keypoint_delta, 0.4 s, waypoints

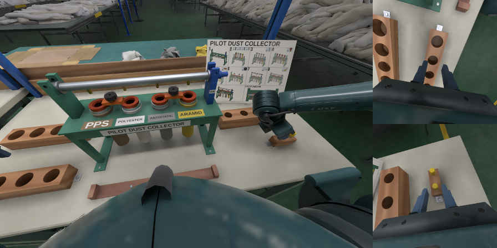R 358 372 292, 67 73 10, 16 0 -99, 34. L -471 289 132, 0 100 0, 16 0 -99, 36. Base. Head -10 48. Camera 452, 0 75 67, 100 0 0

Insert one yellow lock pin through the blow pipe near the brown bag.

R517518502504500473495501525 L500499500500501500501501500 B500500500
